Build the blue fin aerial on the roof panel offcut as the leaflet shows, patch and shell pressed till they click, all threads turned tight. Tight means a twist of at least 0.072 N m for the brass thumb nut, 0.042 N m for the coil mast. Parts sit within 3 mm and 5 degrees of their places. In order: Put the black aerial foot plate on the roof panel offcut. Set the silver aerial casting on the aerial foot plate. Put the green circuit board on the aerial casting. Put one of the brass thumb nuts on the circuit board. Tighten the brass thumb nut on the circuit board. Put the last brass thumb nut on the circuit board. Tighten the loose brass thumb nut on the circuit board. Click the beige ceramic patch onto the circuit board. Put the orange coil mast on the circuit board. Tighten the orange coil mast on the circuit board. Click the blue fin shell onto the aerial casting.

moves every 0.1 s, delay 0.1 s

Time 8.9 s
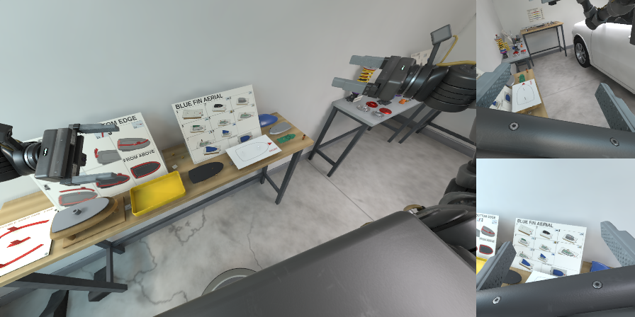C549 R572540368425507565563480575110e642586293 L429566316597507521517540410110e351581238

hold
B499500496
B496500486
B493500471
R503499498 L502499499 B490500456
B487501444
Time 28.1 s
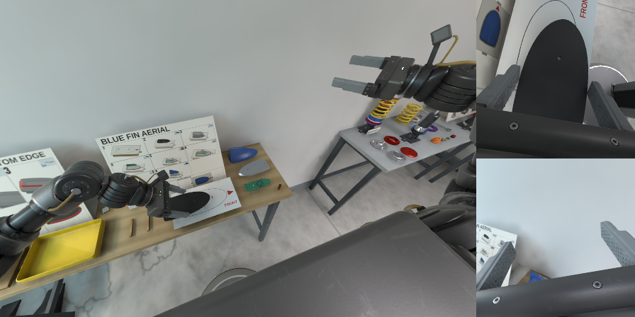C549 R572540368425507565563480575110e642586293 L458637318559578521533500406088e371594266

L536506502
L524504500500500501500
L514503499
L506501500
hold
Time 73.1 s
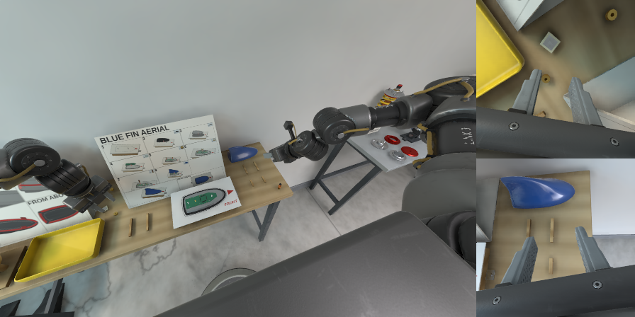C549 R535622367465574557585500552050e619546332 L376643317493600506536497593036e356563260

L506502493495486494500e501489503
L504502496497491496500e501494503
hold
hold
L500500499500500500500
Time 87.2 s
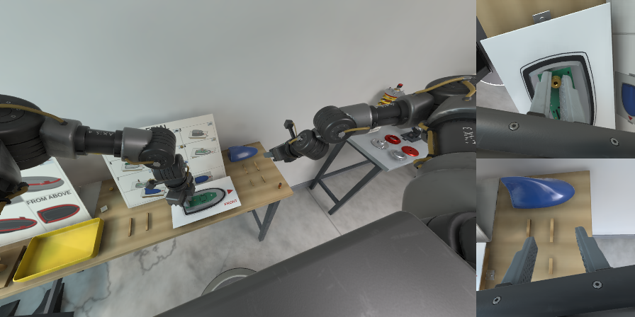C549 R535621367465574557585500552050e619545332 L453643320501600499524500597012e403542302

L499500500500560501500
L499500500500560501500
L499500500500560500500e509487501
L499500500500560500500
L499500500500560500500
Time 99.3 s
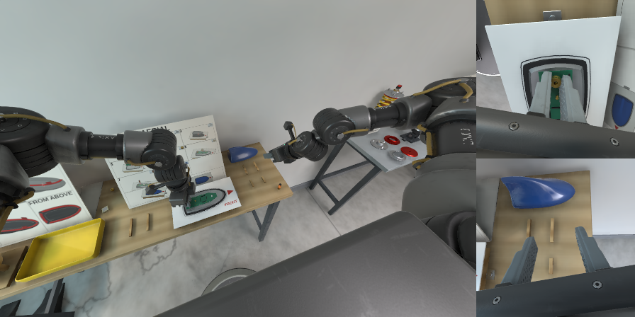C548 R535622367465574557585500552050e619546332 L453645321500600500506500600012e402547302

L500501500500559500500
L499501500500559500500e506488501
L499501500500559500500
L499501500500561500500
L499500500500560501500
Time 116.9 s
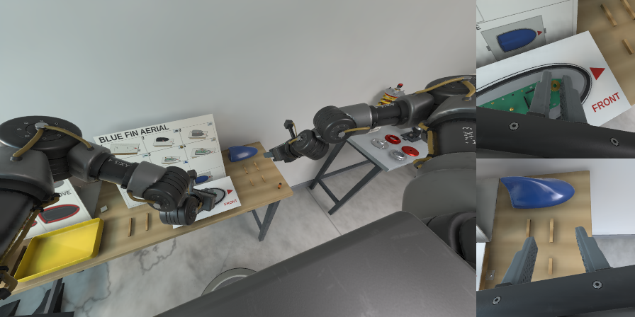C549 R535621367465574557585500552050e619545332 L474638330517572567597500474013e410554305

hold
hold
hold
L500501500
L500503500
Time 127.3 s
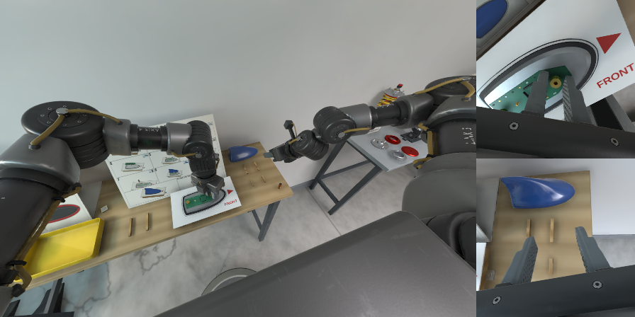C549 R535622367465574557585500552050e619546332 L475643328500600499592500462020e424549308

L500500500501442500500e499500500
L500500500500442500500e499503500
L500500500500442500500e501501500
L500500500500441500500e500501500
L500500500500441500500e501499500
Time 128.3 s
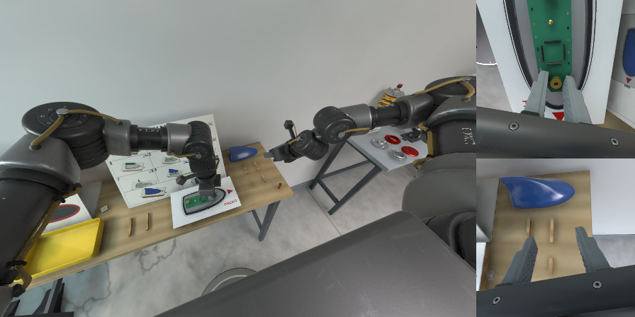C549 R535622367465574557585500552050e619546332 L475643328500600500475500597020e424549308

L500500500500441500500e500501500
Re500500501 L500500500501441500500e499501500
L500500500501442500489
L500500500500460499500
L499500500500483499500
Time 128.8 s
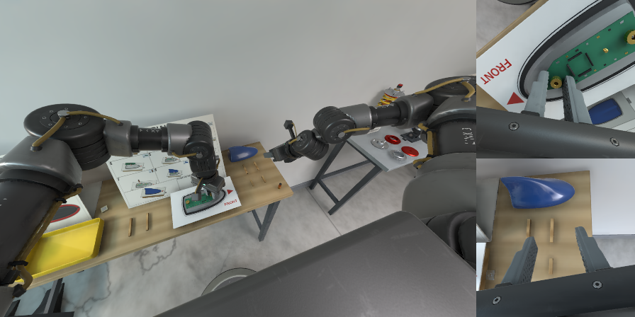C549 R535622367465574557585500552050e619546332 L475643328500600501407499536020e423550308

hold
L500500500500501500500
L500500500500520500500e502494500
L500500500500543500506
L500500500500556501500e506484501
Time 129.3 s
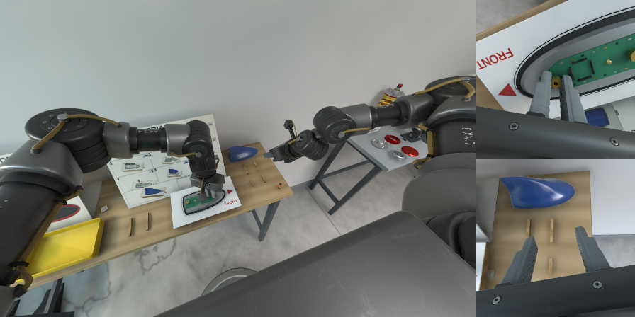C549 R535622367465574557585500552050e619546332 L474644329500600500405500531013e422551308

L500500500500559501500
L500500500500561500500
L500500500500560500500e506485500
L500500500500560500500
L500500500500560500500
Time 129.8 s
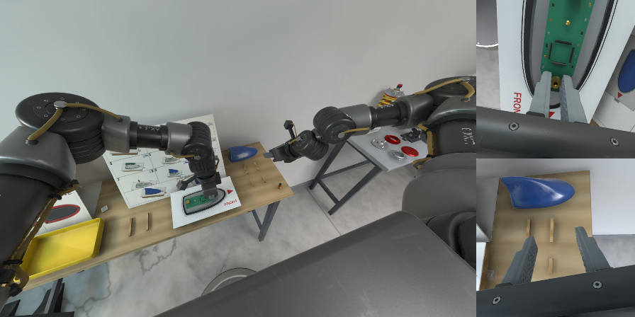C549 R535622367465574557585500552050e619546332 L474644328501600500480500598013e425544308

L500500500500561500500e511483499
L500500500500560501500
L500500500500561501500e506490499
L500500500500560500500
L500500500500561500500e499500500
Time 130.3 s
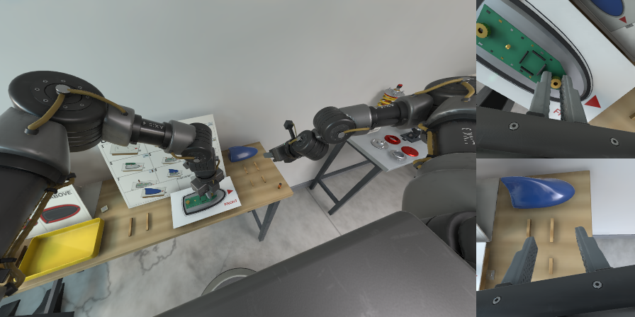C549 R535622367465574557585500552050e619546332 L474643329500600500577500564013e430536308

L500500500500561500500e498501500
L500500500500560500500e499501500
L500500500500560500500e499501500
L500500500500561500500
L500500500500561500500e499500500
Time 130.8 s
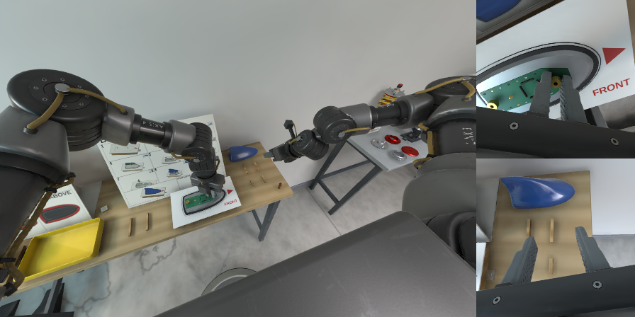C549 R535621367465574557585500552050e619546332 L474643328500600500592500461013e430536308

L500500500500560500500e498500500
L500500500500560500500e498501500
L500500500500561500500e499500500
L500500500500560500500e501500500
L500500500500560501500e499500500
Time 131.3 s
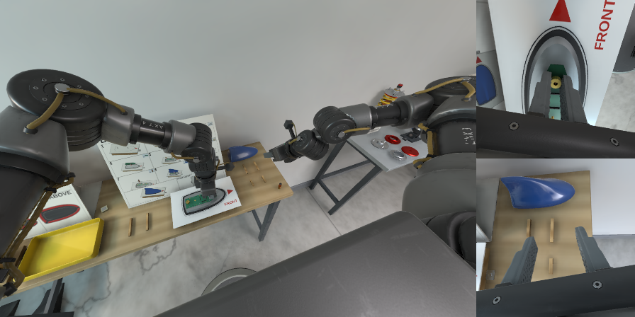C549 R535621367465574557585500552050e619546332 L475643328500600500508500400013e430536308

L500500500500561501500
L500500500500560500500
L500500500500558500500
L500500500500542500500
L500500500500518500500
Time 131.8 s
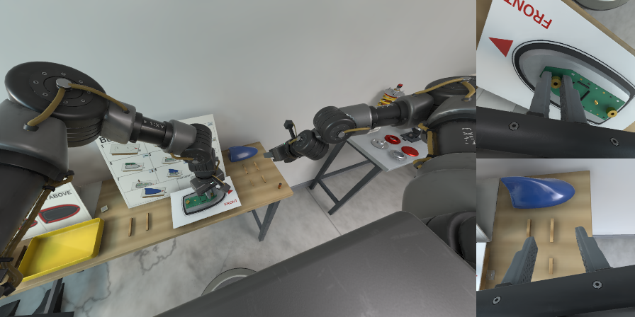C549 R535621367465574557585500552050e619546332 L474643329500600501412500452013e433532307

hold
hold
L500500500500500500510
L500500500500500500507
hold
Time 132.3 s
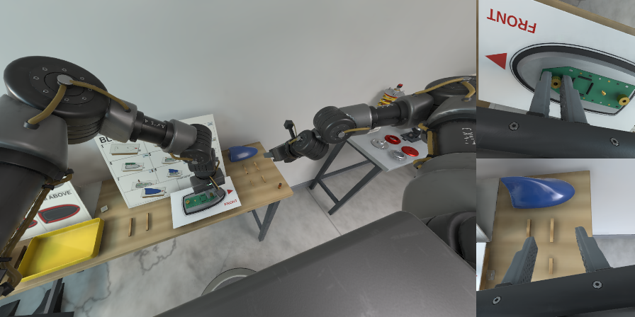C549 R535621367465574557585500552050e619546332 L475643328500600500409500459014e433532307

hold
L500500500500491500500
L500500500500470500500
L500500500500451500500
L499500499500443500500
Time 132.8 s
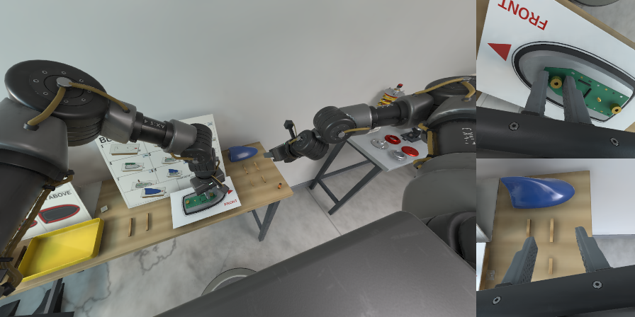C549 R535621367465574557585500552050e619546332 L475643328500600500423500436020e432533307

L499500500500441500500
L500500500500441500500
L500500500500441500500
L500500500500442500500
L500500499500442500500
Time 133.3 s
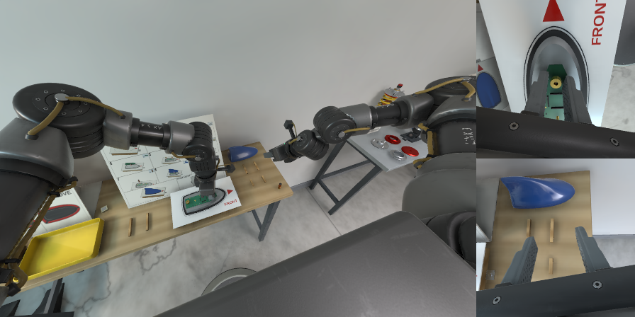C549 R535621367465574557585500552050e619546332 L474643328500600500518500402020e427541308

L500500499501441500500
L500500500501441500500
L500500500500442500500
L500500500500442500500e499504500
L500500500500441500500e500500500
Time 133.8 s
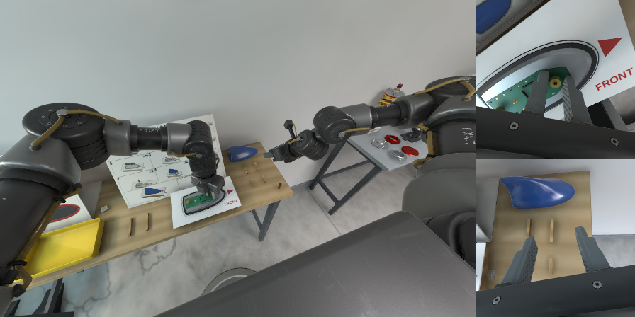C549 R535621367465574557585500552050e619546332 L475643328500600500595500468020e423549308

L500500499500441500500e500497500
L500501499500441500500e500500500
L500500500500441500500e501498500
L500499501500442500500
L499500500500441500500e499499500
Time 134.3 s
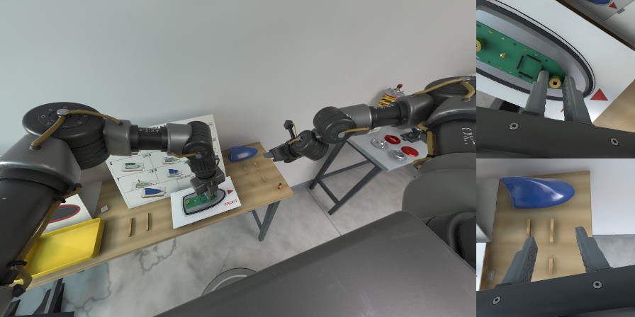C549 R535622367465574557585500552050e619546332 L475644329500600500575500566020e423549308

L499500499500441500500e499499500
L500500499500441500500e500499500
L500500500500442500500e500500500
L500500500500441500500e501498500
L500500500500442500500e500501500
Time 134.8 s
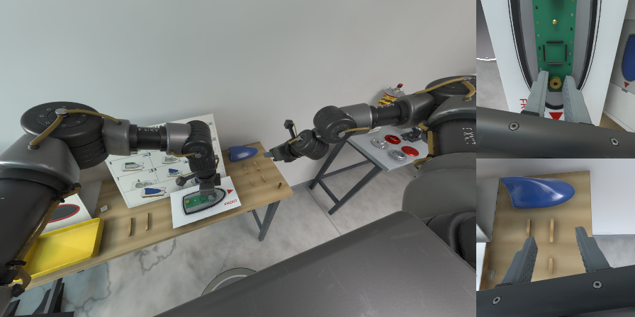C549 R535621367465574557585500552050e619546332 L474643328500600500479500598020e423549308

L500500500500441500500e500501500
L500500500500441500500e499500501
L500499500500450500489
L500500499500471500500
hold
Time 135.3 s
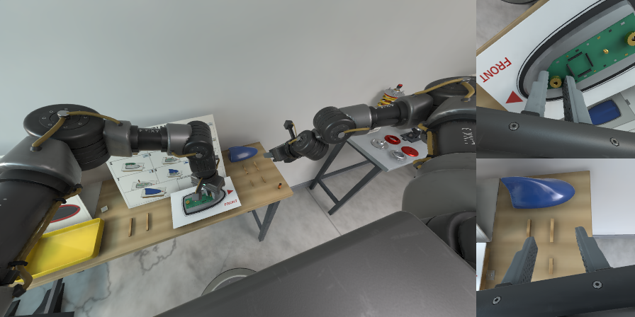C549 R535622367465574557585500552050e619546332 L474644329500600500408500538020e423550308

L500500500
hold
hold
L500500500500509500500
L500500500500531500506e504491500
L500500500500550500500
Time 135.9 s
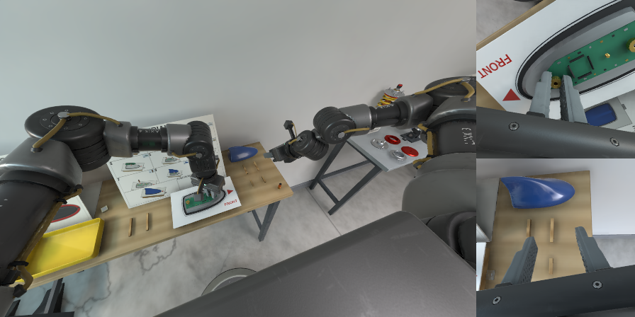C549 R535622367465574557585500552050e619546332 L475644329500600500411500545013e423549308

L500500500500557500500
L500500500500558500500e507484500
L500500500500559500500
L500500500500559500500
L500500500500559500500
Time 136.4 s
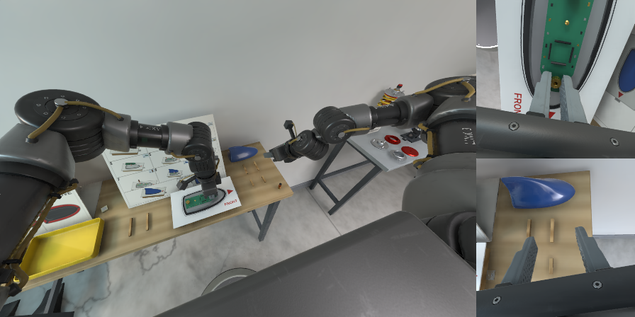C549 R535622367465574557585500552050e619546332 L475644329501600500481500598013e426543308

L500500500500559500500e510484499
L500500500500559500500
L500500500501559501500e506494500
L500500500501559500500e501500500
L500500500500558500500e500500500
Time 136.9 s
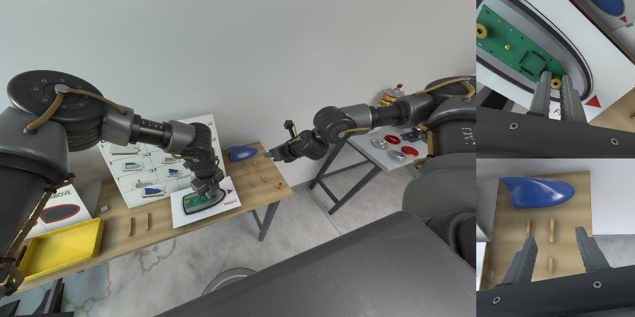C549 R535622367465574557585500552050e619546332 L474644328500600500584500555013e430537308

L500500500500559500500e499501500
L500500500500559500500
L500500500500559500500e501500500
L500500500500559500500e501500500
L500500500500559500500e498501500
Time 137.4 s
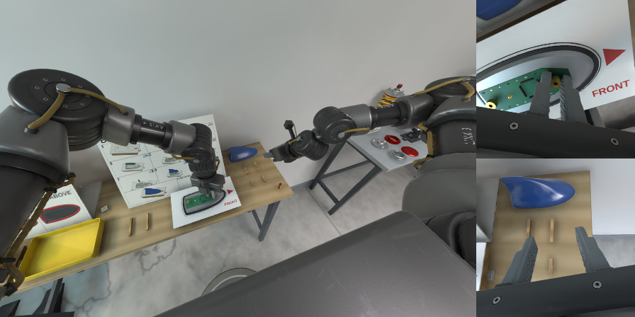C549 R535622367465574557585500552050e619546332 L474644328500600500593500463013e430536308

L500500500500559500500e501500500
L500500500500559501500e499500500
L500500500500559501500e499501500
L500500500500558500500e501500500
L500500500500559500500e499501500
